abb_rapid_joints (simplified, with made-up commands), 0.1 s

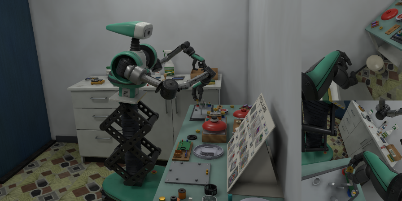R joints 69 11 -62 73 94 -94 -79, 445 56 60, 0 1 -100, -72 70 1, 17, tips 15 31 124, 24 64 125, 6 63 125, -10 43 56, -22 42 51. L joints 2 65 27 127 67 -86 19, 432 363 192, 0 0 -100, -100 9 0, 12, tips 18 -28 106, 18 -66 108, 6 -43 74, -10 -40 66, -22 -39 59. Torso joints 238. Base. Camera 647 -1959 648, -25 93 -28, 97 24 -7
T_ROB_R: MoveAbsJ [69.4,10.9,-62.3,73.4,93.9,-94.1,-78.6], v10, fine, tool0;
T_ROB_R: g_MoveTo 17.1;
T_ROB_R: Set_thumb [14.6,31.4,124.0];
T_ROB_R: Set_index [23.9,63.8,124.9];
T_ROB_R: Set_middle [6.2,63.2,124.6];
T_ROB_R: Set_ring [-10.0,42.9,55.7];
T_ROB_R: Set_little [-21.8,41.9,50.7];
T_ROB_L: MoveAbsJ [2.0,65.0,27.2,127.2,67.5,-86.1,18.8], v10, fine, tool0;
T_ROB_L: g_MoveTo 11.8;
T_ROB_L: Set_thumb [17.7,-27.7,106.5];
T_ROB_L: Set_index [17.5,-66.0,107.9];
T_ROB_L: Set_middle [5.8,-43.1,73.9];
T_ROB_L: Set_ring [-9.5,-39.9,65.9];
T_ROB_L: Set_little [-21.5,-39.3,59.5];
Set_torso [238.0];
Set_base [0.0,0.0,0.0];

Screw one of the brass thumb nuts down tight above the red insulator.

T_ROB_R: MoveAbsJ [68.9,10.8,-62.5,73.2,93.5,-93.6,-79.0], v30, fine, tool0;
T_ROB_R: g_MoveTo 2.4;
T_ROB_R: Set_thumb [15.6,41.2,121.1];
T_ROB_R: Set_index [22.9,58.0,123.2];
T_ROB_R: Set_middle [6.1,59.5,123.1];
T_ROB_R: Set_ring [-10.1,43.2,55.5];
T_ROB_R: Set_little [-21.4,41.9,50.6];
T_ROB_L: g_MoveTo 12.2;
T_ROB_L: Set_index [17.4,-66.0,107.3];
T_ROB_L: Set_middle [5.8,-43.2,74.1];
T_ROB_L: Set_ring [-9.5,-39.8,65.9];
T_ROB_L: Set_little [-21.3,-39.3,58.9];
Set_base [0.0,0.1,0.0];
